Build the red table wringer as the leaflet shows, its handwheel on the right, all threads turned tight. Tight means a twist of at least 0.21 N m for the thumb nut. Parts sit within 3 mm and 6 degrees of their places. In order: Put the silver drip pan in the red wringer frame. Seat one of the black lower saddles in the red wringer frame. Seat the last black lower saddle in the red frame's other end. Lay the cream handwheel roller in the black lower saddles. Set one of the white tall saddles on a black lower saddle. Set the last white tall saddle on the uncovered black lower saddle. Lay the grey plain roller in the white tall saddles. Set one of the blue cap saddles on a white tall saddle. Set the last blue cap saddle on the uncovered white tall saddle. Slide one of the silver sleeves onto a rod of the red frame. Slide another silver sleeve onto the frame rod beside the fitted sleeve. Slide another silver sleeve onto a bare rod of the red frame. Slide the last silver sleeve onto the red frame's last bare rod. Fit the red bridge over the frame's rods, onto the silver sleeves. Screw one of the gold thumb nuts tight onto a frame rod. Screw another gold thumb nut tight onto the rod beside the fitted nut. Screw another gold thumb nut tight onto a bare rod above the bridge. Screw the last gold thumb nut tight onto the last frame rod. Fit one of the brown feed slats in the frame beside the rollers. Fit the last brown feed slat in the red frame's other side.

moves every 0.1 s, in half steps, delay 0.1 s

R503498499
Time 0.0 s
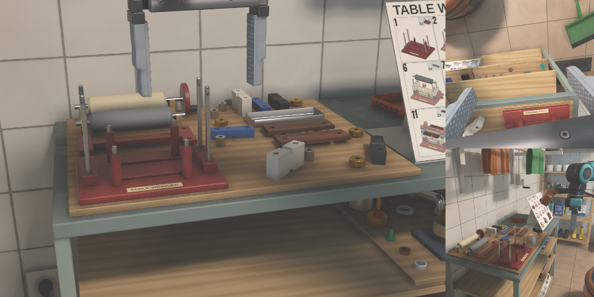C521 R495540397500600500407500464110

E491510
E472531
E452554
E445563
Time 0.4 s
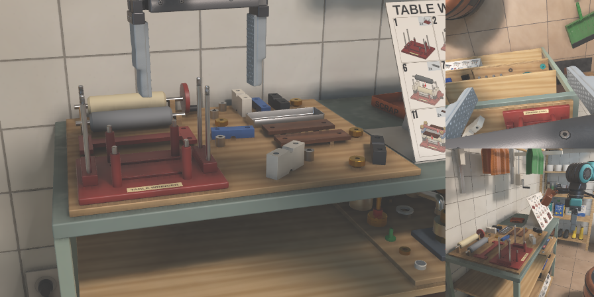C521 R495540397500600500407500464110

E457550
hold
hold
hold
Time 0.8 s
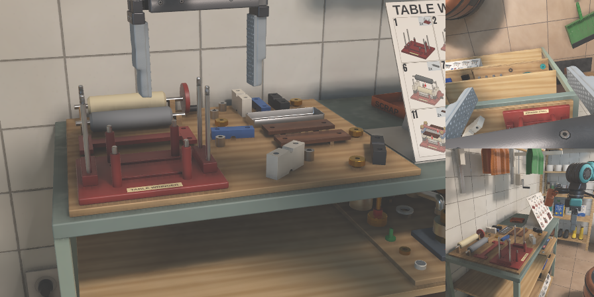C521 R495540397500600500407500464110

hold
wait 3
E514500
E541500
E575500
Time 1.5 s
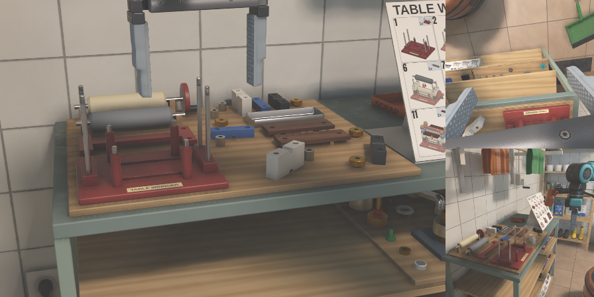C521 R495540397500600500407500464110

E602500
E612500
E602500
E572500
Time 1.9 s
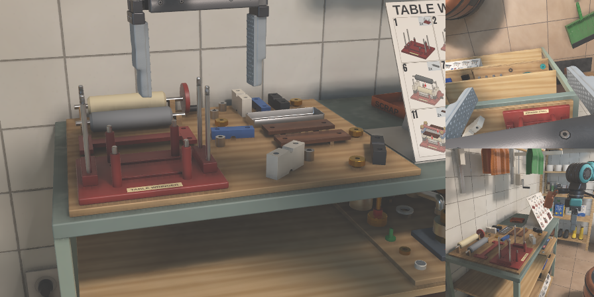C521 R495540397500600500407500464110

hold
hold
hold
hold
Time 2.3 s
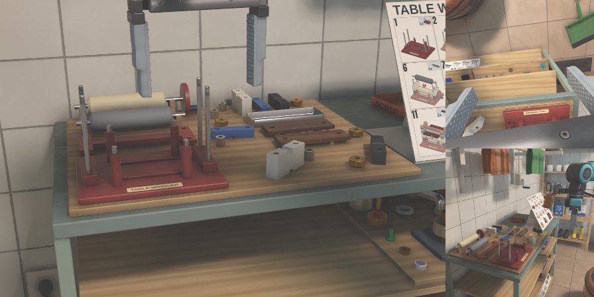C521 R495540397500600500407500464110

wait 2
R503498503500498500460
R507504522500494500500
R512512547500486500500
R520522581500476500500
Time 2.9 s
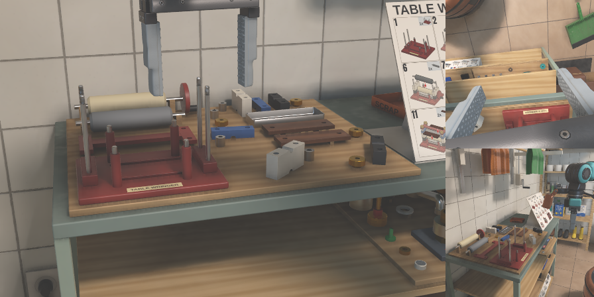C521 R495541400500600500408500462070

R524528608500468500500
R528532625500462500500
R530532635502460501500
R531534637502458501500
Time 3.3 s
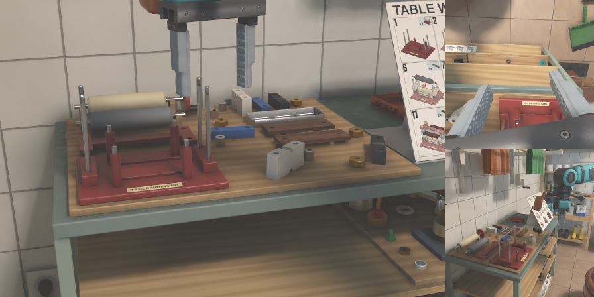C521 R499546419500600499417500445070

R532534636502458501500
R532534637502460501500
R529534638502460501500
R531532638501460501500
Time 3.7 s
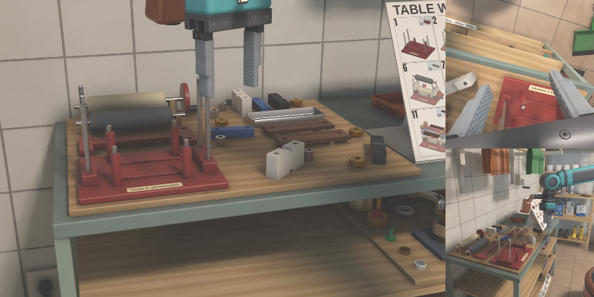C521 R503552441500600499432499427070

R531532638501458499500
R532532638502458499500
R529534637502458499500
R530534638501460502500
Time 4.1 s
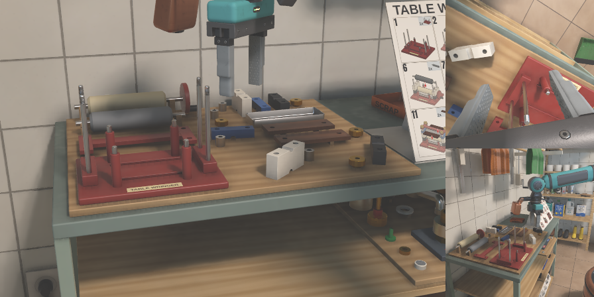C521 R508557463500600499451500413070

R530534637501460502500
R532534636500460500500
R530536637502460499500
R531536638502460499500
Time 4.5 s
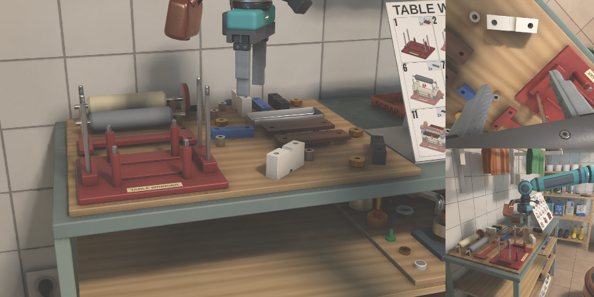C521 R512563486500600499471499404070

R530536637502460499500
R531536637502460500500
R531538637500460500500
R530538635500460500500
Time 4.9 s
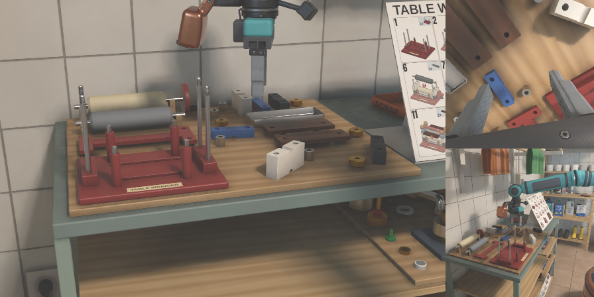C521 R517569508500600499494499400070

R531540634500460500500
R529542632502460500500
R528546626502462500500
R523546603502468500500
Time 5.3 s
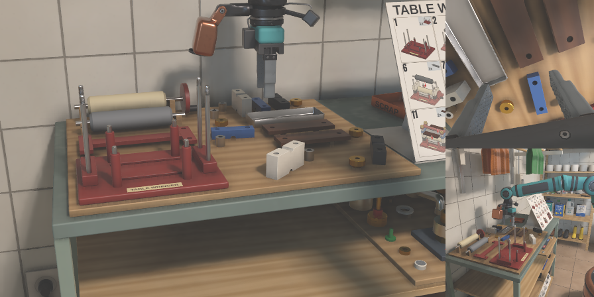C521 R521577529500600499516499401070

R518540576502478500500
R511526543502486500500
R505512520
R503504505500498500500
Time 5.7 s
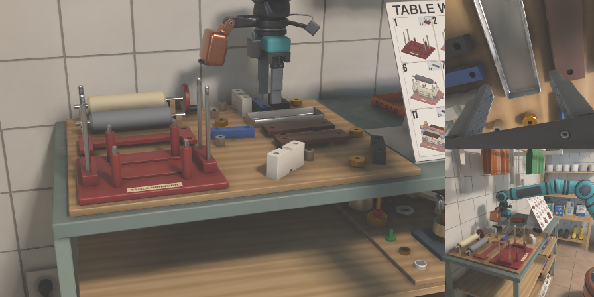C521 R523582539500600500526500404070

R502498501
hold
hold
R502510499
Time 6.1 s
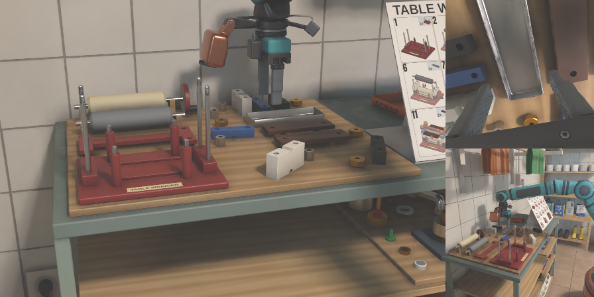C521 R523582539500600500526500403070

R502524499
R502540499
R502548501
R502546499
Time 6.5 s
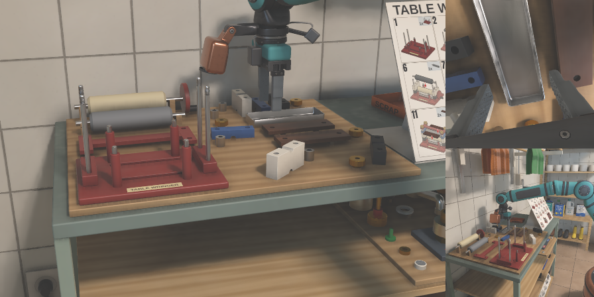C521 R523588539500600500526499403070

R502540499
R502526499
R502514499
hold
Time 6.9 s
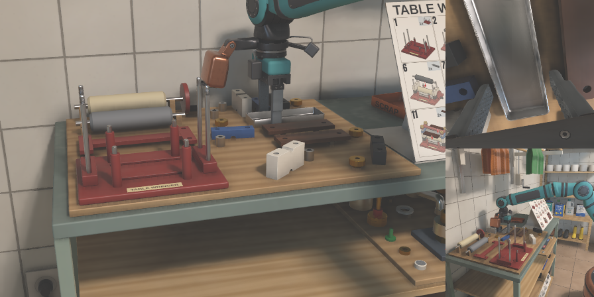C521 R523593539500600500526499403070

hold
hold
R501498498502500501483
hold
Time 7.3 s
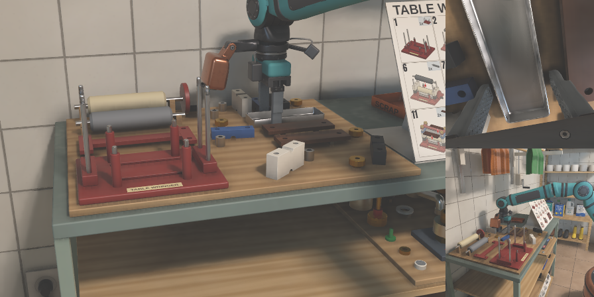C521 R524594539500600500526500403057

hold
hold
R500482500
R500456500500502500497
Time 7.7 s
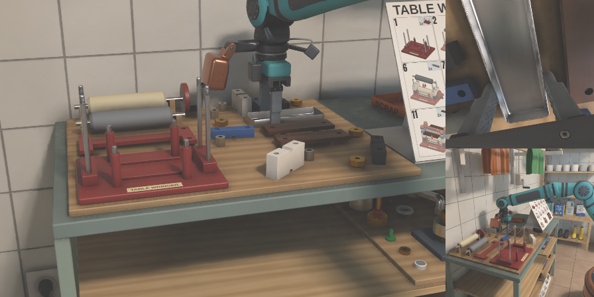C521 R523594539500600500526500403056

R494424490
R482400474500500500500
R461394450
R439406424
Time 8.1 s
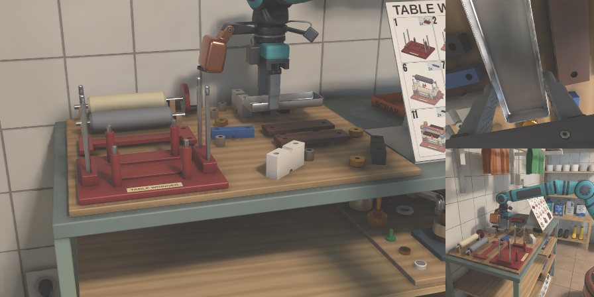C521 R521580536500600500526500403056

R419424406
R412438396
R407444390
R408448388
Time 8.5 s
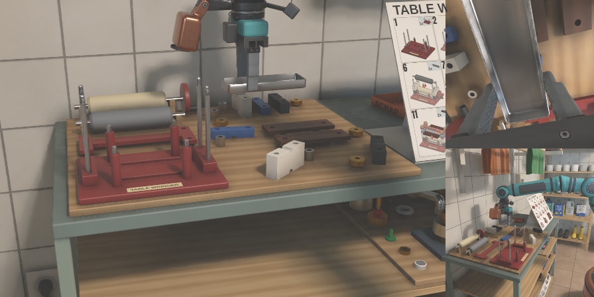C521 R507570521500600500526500403055

R408448388
R410450389
R421432402
R440402424
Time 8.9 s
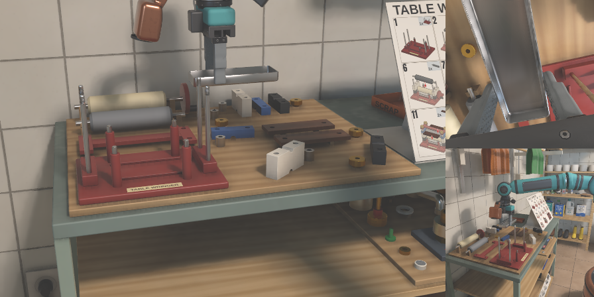C521 R492561504501600500526500403055

R455376444
R463362453
R460362448
R452370439
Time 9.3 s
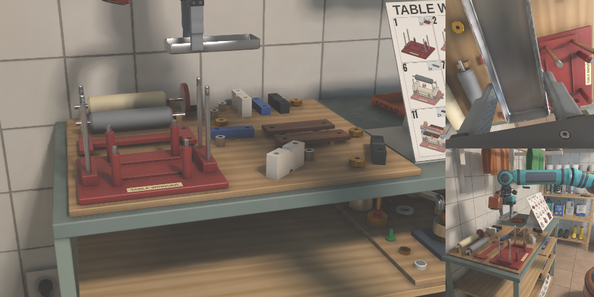C521 R485541495500600500526500403055

R438394423
R425428409
R417474399
R416520397
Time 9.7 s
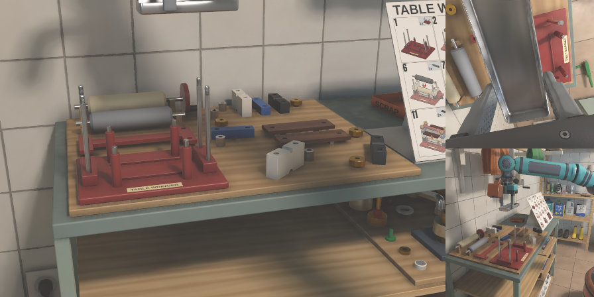C521 R473528482500600500526500403055

R426564407
R438596423
R457620445
R474634464
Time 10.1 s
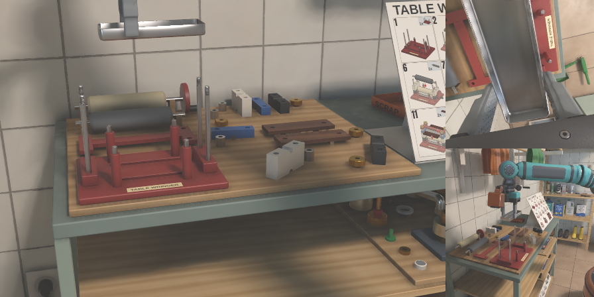C521 R462542469501600500526500403055

R489642480
R497646489
R502648494
R503648497
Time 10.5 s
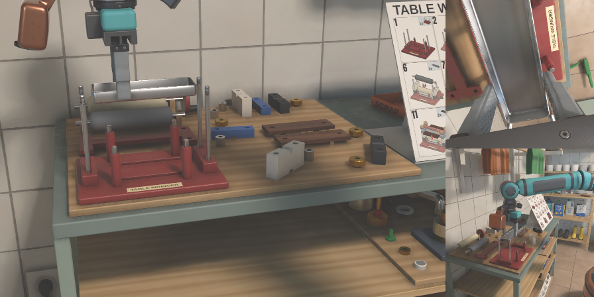C521 R460566466501600500526500403055

R502634499
R502610499
R502576499
R502540499
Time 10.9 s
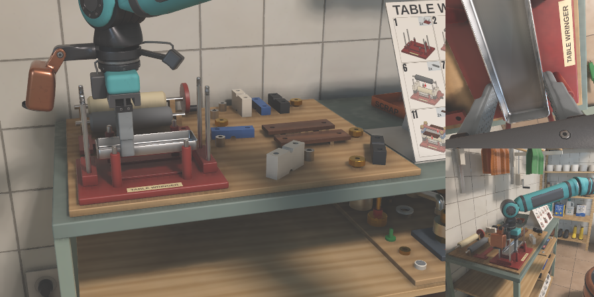C521 R460585466500600500526500403055

hold
R502502499
hold
hold
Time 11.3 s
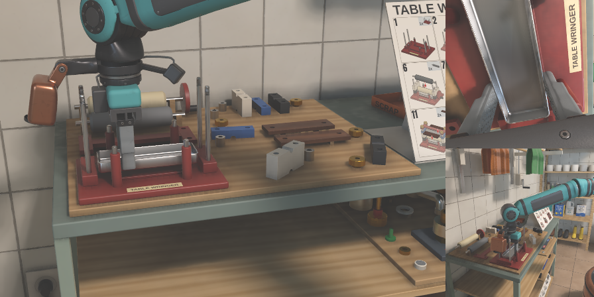C521 R460588466500600500526500403055

hold
hold
R502494499
R504492499
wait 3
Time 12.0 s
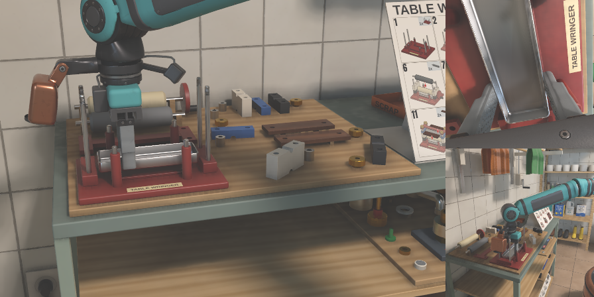C521 R461587466500600500526500403055

hold
R502498501
R502502501
R501508502
R502510501
R502512501
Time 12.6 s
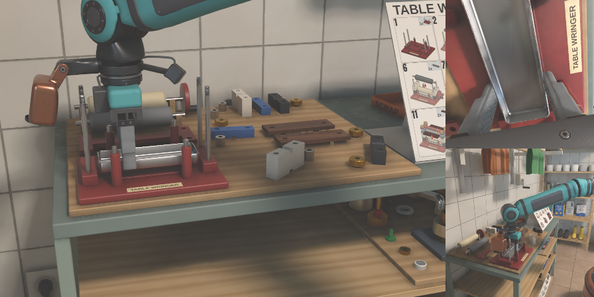C521 R461588466500600500526500403055

R502510499
R502508499
hold
hold
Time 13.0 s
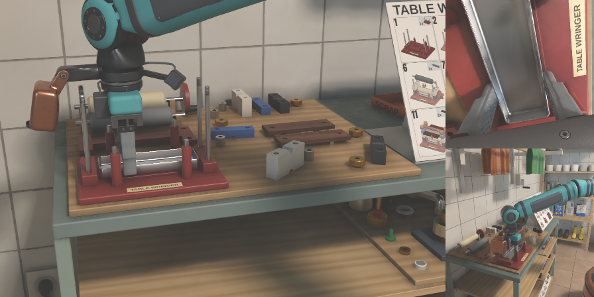C521 R461590466500600500526500403055

hold
hold
R502496499500500500507
hold
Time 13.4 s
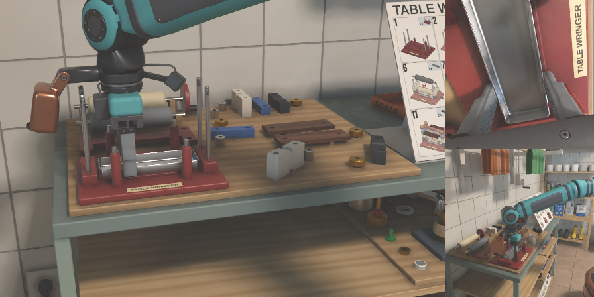C521 R461591466500600500526500403063

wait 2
R502486501
R502462501
R502428499
R506392500
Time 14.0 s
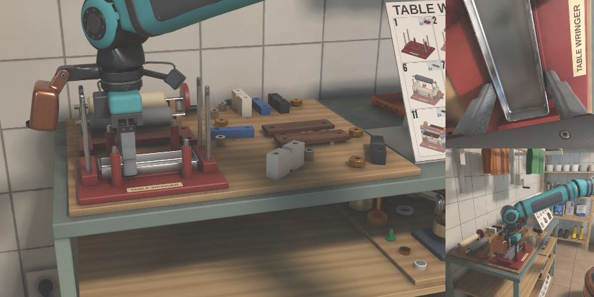C521 R461588467500600500526500403062

R516370502501502498500
R533360507501504496500
R559368512502506494500
R586382518502510492500
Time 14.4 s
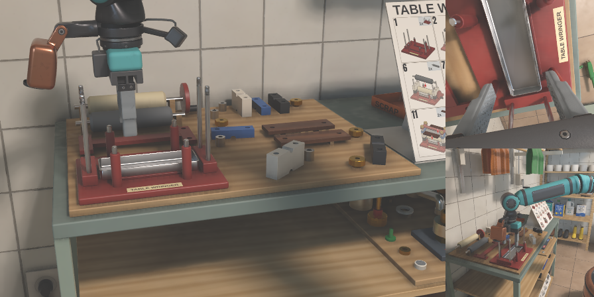C521 R463568467501600500525500403062

R612406524502512490536
R629430529503514488500
R641456529501516486500
R647476531501518484500
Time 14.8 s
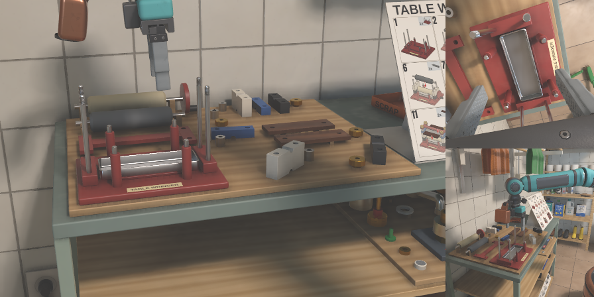C521 R481554471506600501518500402099

R649494532501518484500
R649508532502518484500
R651520531502518484500
R650528531502518484500
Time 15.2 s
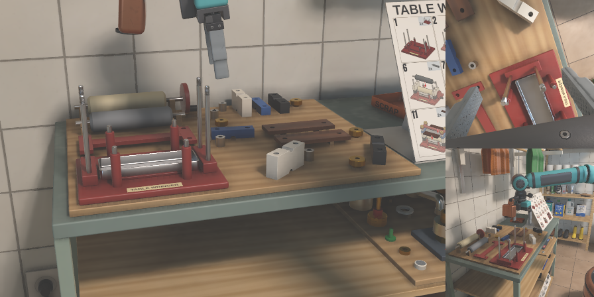C521 R504553476515599501509499400098

R648534531501516484500
R647540531501516484500
R645546530500516484500
R642552528500516484500
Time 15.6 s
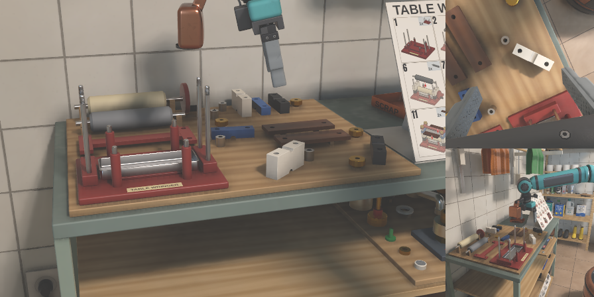C521 R527559482523597499499500400098

R639558529500516484500
R637562528499516486500
R634568527499516486500
R631574525499514486500
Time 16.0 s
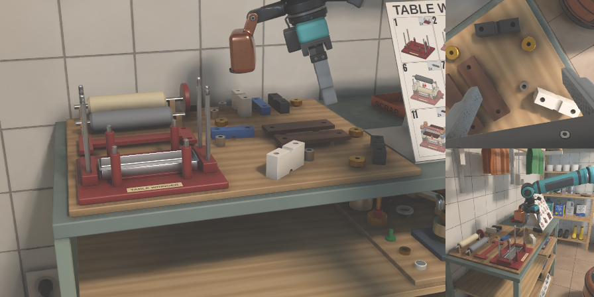C521 R549568486530595496490499401098

R613576521499512488500
R585572517501510490500
R554556510
R529534505
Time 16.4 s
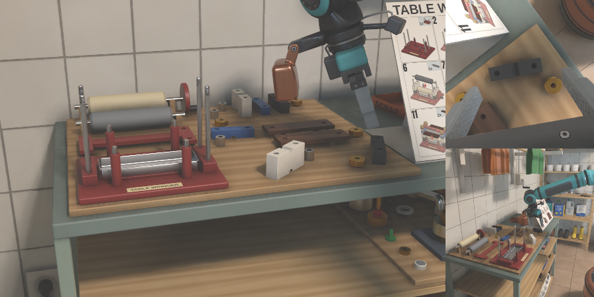C521 R566580490536593493483500401098

hold
R506504499
hold
hold
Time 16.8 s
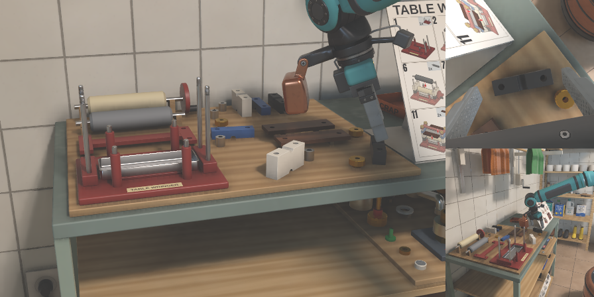C521 R569583490537593494482500402098

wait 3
R500500498
hold
hold
R500498500
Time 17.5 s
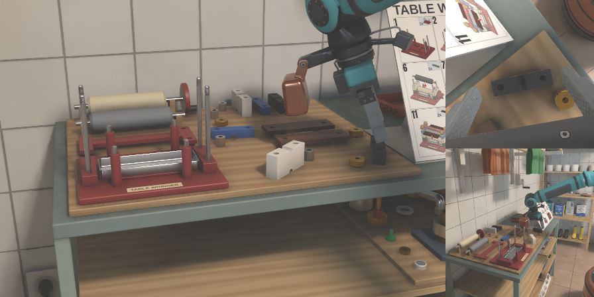C521 R568583490537593494482500402098

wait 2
R500508498
R500518498
R500532498
R500538498
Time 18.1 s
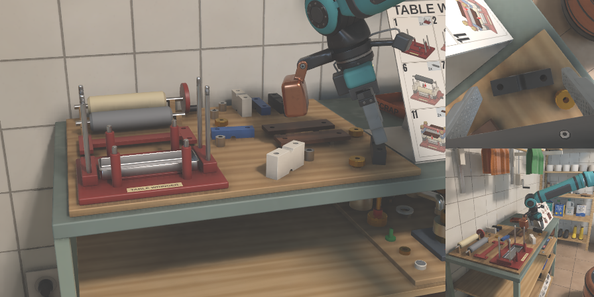C521 R568585490537593494482500402098

R502536498
R502530498
R502518498
R500510500
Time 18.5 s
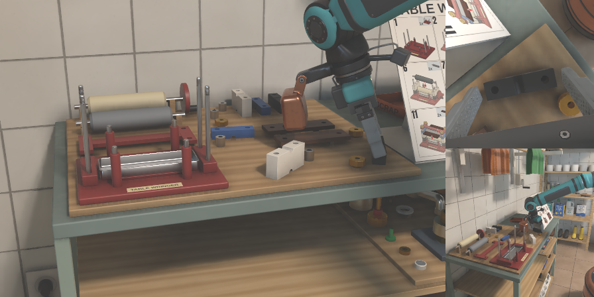C521 R568591490537593493482500402098

hold
hold
R502498498500500500481
hold
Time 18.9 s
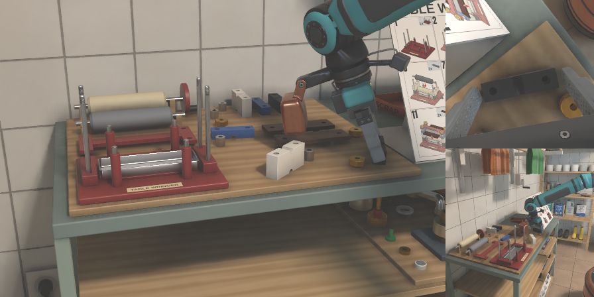C521 R568592490537593494482500402098

hold
hold
R500494500
R498472498500500500494
R491444497500498500500
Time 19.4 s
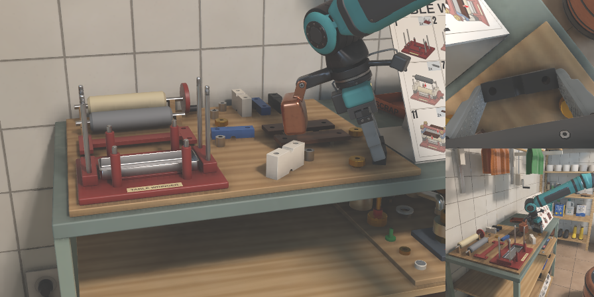C521 R568592490537593493482500402083

R472410493500494500500
R449392487500490500500
R420388483500488500500
R400396479500484500500
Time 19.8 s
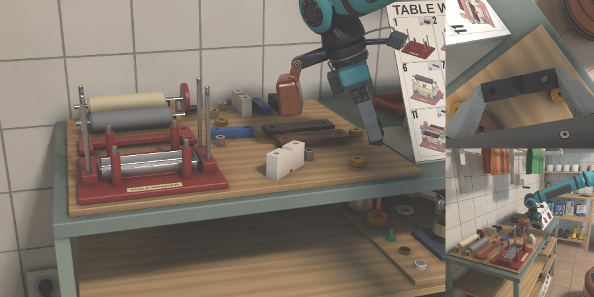C521 R563579489537593495486500401083

R386408475498482500500
R378418473498480500500
R371428470498480500500
R368436471500478500500
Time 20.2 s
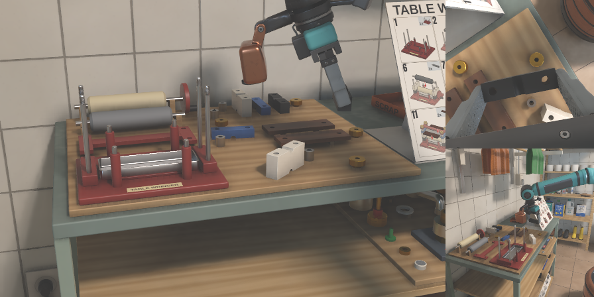C521 R545564486537593498496500400083

R365442469500478500500
R362446469500478500500
R361454469500478500500
R360460470500476500500
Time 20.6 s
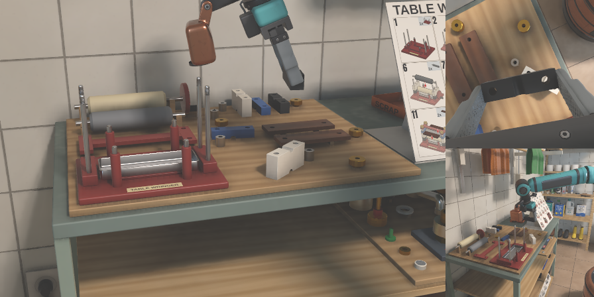C521 R523555481538593503508500400083

R358468470500476502500
R363476469500476502500
R387494475500482502500
R418508481500486500500
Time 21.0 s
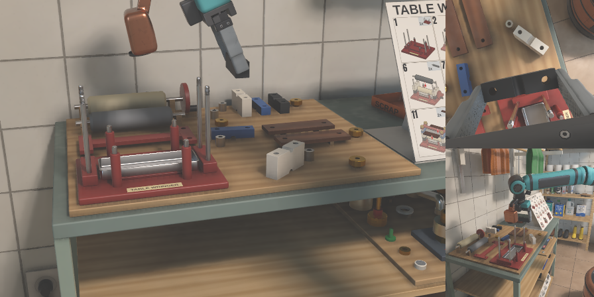C521 R500550477537593508522500402083

R455514489
hold
hold
R501498498
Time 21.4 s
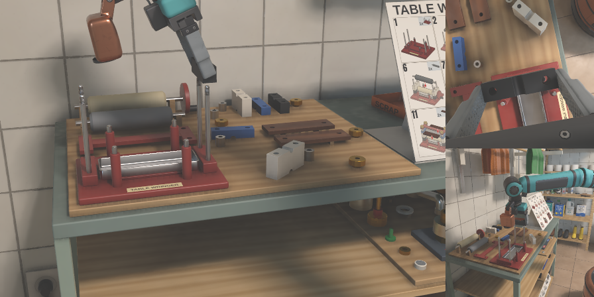C521 R492552475537593510526500403083

hold
hold
R502500499
R502504501
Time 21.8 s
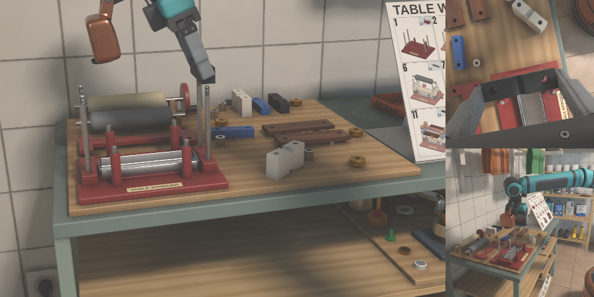C521 R491552475537593510526500403083

R502506501
R502510501
R502510501
R502510499
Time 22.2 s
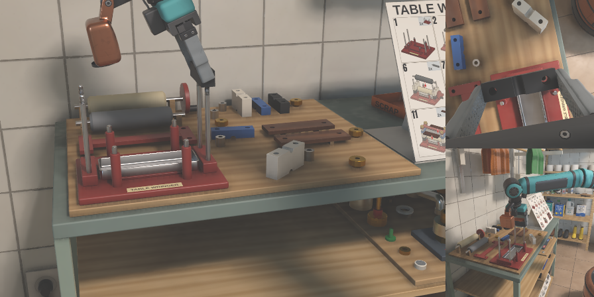C521 R491554475537593509526500403083

R502508499
hold
hold
hold
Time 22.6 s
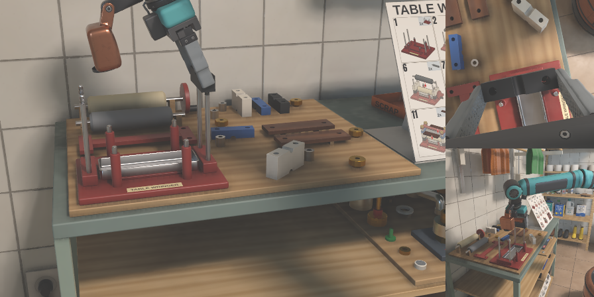C521 R491556475537593509526500403083

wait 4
R504496499
hold
hold
R502508499
R502522499
R502540499
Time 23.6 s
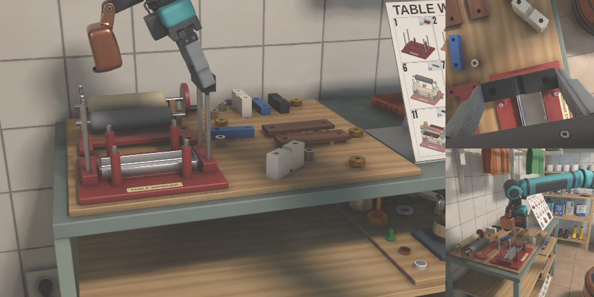C521 R492556475537593510526500403083

R502552499
R502566499
R502576499
R502584499
